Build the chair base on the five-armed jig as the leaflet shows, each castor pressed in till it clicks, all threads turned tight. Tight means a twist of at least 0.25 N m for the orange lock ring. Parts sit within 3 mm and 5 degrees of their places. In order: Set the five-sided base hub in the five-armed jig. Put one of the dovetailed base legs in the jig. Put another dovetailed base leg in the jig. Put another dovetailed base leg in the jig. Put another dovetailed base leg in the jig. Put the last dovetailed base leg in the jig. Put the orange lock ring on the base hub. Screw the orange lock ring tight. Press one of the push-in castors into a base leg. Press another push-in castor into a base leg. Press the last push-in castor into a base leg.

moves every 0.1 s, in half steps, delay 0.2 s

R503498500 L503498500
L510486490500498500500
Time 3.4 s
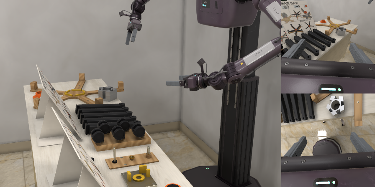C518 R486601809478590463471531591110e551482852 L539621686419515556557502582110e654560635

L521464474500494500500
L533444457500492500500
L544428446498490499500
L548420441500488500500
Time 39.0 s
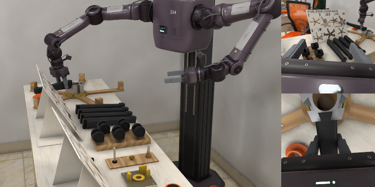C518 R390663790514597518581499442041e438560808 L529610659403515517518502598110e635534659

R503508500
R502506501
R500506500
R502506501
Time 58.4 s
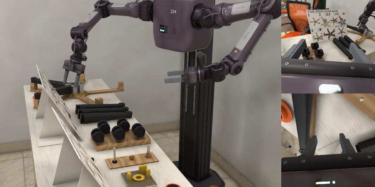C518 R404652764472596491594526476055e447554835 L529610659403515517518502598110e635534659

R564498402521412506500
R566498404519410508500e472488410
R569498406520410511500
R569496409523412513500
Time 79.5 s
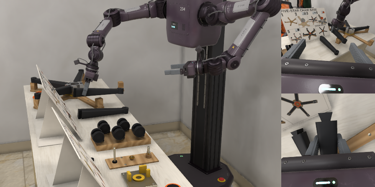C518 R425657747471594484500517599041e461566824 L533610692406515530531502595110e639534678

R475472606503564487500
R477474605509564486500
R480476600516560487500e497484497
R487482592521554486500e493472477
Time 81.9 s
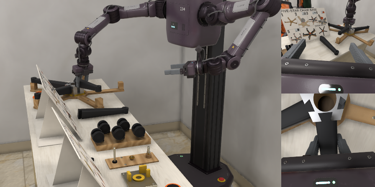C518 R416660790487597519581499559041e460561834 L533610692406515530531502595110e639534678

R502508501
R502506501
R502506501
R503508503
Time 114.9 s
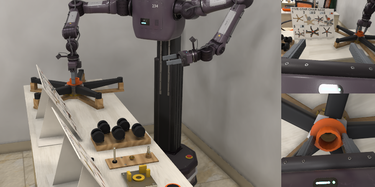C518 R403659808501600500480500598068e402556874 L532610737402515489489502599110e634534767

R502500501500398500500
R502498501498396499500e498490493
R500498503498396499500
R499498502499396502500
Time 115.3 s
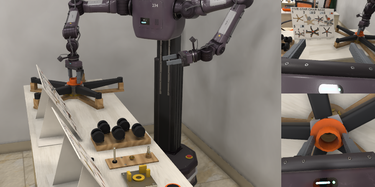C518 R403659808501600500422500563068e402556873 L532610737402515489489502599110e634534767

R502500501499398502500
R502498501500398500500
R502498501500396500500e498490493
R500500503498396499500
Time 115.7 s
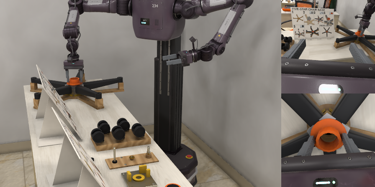C518 R403659808500600500401500488068e402554873 L532610737402515489489502599110e634534767

R500500503500396500500
R500498503499398502500e500486490
R502498501500414500500
R500498500500454500500
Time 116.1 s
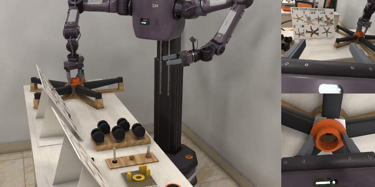C518 R403659808500600500439500420068e401552872 L532610737402515489489502599110e634534767

hold
hold
R500500503500500500480
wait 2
R502498501
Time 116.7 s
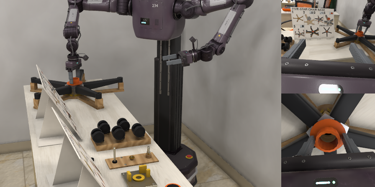C518 R403659808500600500466500406068e401551871 L532610737402515489489502599110e634534767

hold
hold
R502498501500518500500
R502498501500558500500
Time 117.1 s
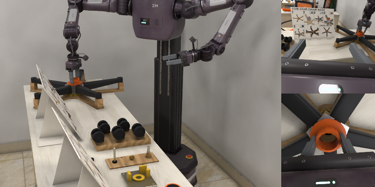C518 R403659808500600500466500406056e401551871 L532610737402515489489502599110e634534767

R502498501500592500500
R502498501500602500500
R502498501500604500500
R502498501500606500500
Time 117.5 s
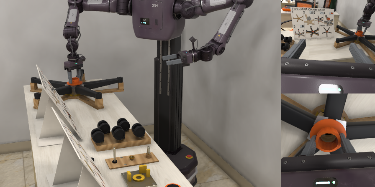C518 R403659808500600500432500427056e401552872 L532610737402515489489502599110e634534767

R503498503500604500500e498504499
R503498503500604500500
R503498503501604498500
R503498503501604498500
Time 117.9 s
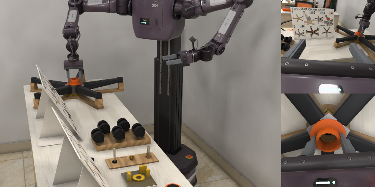C518 R403659807500600500400500498056e402554873 L532610737402515489489502599110e634534767

R503498503501604498500e500506497
R503498503501606498500
R503498503501606498500
R504498501501604498500e500504497
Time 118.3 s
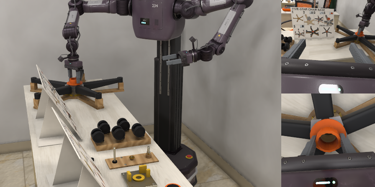C518 R403659808500600500430500571056e402555873 L532610737402515489489502599110e634534767

R504498501501604498500
R504498501501604498500
R504498501500604497500
R504498501500604497500e500504497
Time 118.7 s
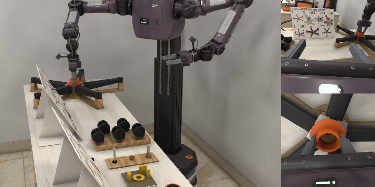C518 R403659808500600500503500600056e402557874 L532610737402515489489502599110e634534767

R504498501501604498500
R504498501501604498500
R503498500501606498500
R503498500501606498500e500504497
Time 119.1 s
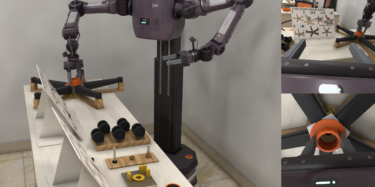C518 R403659808500600500574500567056e402558875 L532610737402515489489502599110e634534767

R503498500498604499500
R503498500498604499500
R503498500500604497500e500504497
R503498500500606497500
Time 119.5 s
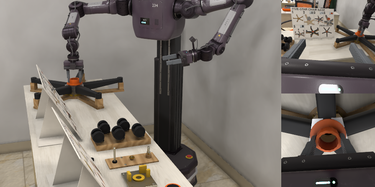C518 R403659808500600500599500483056e402560875 L532610737402515489489502599110e634534767

R503498500498606499500
R503498500498604499500
R502498501498588499500e500500497
R502498501498546499500
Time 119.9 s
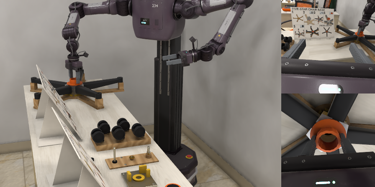C518 R403659808500600500564500423056e402561875 L532610737402515489489502599110e634534767

R502498501498512499500
hold
hold
R502498501498500499512
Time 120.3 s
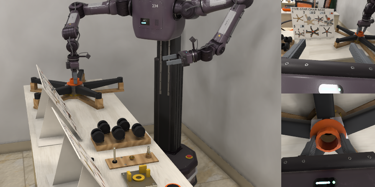C518 R403659808500600500528500404056e402561875 L532610737402515489489502599110e634534768

hold
hold
hold
hold
hold
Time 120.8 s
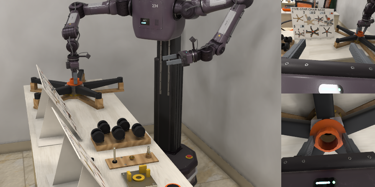C518 R403659808500600500528500404068e402561875 L532610737402515489489502599110e634534767

R502498501500484500500
R502498501500442500500
R500498500500408500500
R499500502500398500500
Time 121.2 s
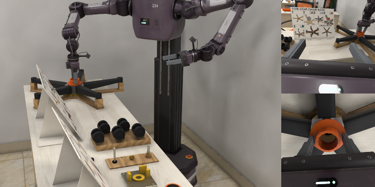C518 R403659808501600500539499408068e402561876 L532610737402515489489502599110e634534767

R500500503499396502500
R502498501499396502500e498488493
R502498501500396500500
R502498501500394500500
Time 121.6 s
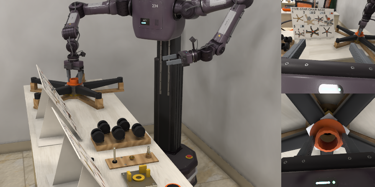C518 R403659808500600500593499462068e402560875 L532610737402515489489502599110e634534767

R500500503500394500500
R499498502500396500500
R500498500499396502500
R502498501497396500500e499494494
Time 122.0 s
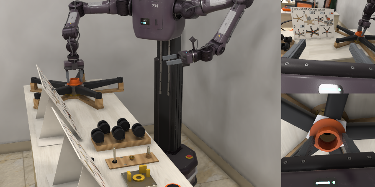C518 R403659808501600500591499541068e402559874 L532610737402515489489502599110e634534767

R502498504500396500500
R500498503500396500500
R502500501500396500500
R502500501499396502500e498488493
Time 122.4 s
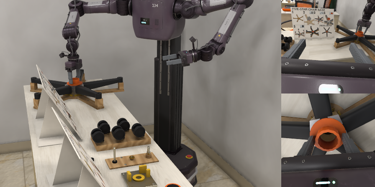C518 R403659808501600500534500594068e402557874 L532610737402515489489502599110e634534767

R500500503499394502500
R500498500498394499500
R502498501500396500500
R502498501500396500500
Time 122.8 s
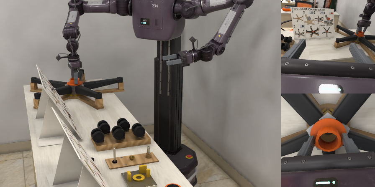C518 R403659808500600500455500589068e402556873 L532610737402515489489502599110e634534767

R502498501500396500500
R500500503498396499500e498490493
R500500503498394499500
R500498500499394502500
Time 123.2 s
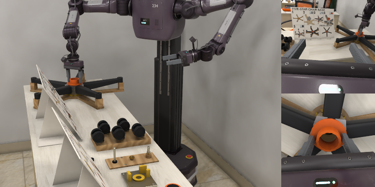C518 R403659808501600500404501530068e402555873 L532610737402515489489502599110e634534767

R502498501499396502500
R502498501500396500500
R500498503500396500500e500490490
R500498503500396500500
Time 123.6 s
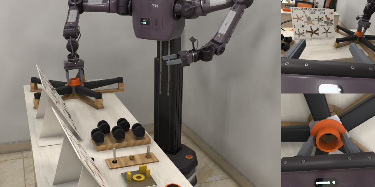C518 R403659808500600500413500451068e401553872 L532610737402515489489502599110e634534767

R502500501498412499500
R500500503500454500500
R499498502500488500500
hold
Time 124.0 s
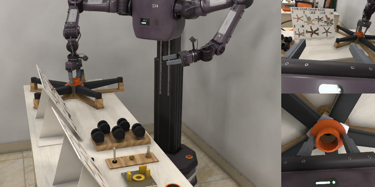C518 R403659808501600500464500407068e401552871 L532610737402515489489502599110e634534768

R502498501500500500480
hold
hold
hold
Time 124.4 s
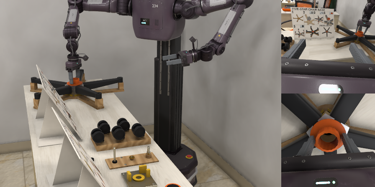C518 R403659808501600500466500406066e401551871 L532610737402515489489502599110e634534768

hold
hold
R500500503499518502500
R500500503500558500504
R500500503500592500500e501500498
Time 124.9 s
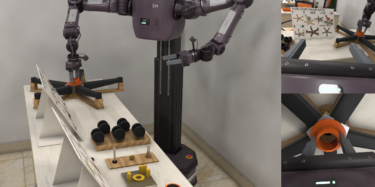C518 R403659808501600500466501406055e401551871 L532610737402515489489502599110e634534768

R500500503500604500500
R500500503500604500500
R500500503500604500500
R502500504500604500500
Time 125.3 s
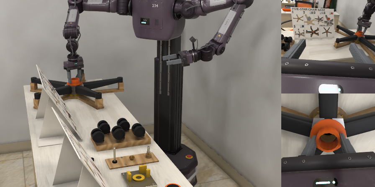C518 R403659807501600500419501442055e401552872 L532610737402515489489502599110e634534767

R502500504500604500500
R502500504501604498500
R503500503501604498500e498500493
R503500503501606498500
